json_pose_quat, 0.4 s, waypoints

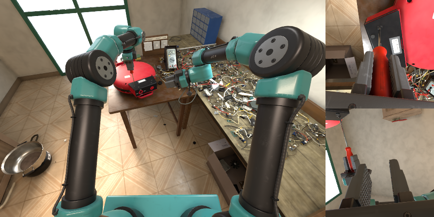R 642 -36 280, 8 92 -38, -100 9 0, 29. L 798 192 283, 1 0 -100, 100 8 1, 21. Camera 48 -1 739, 66 -1 -75, -1 -100 0
{"right": {"position": [0.642, -0.036, 0.280], "rotation": [0.410, -0.560, 0.614, 0.375], "gripper": 0.029}, "left": {"position": [0.798, 0.192, 0.283], "rotation": [0.005, 0.678, 0.735, 0.001], "gripper": 0.021}}

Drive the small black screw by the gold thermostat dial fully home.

{"left": {"position": [0.797, 0.191, 0.283], "rotation": [0.002, 0.318, 0.948, -0.003], "gripper": 0.000}}
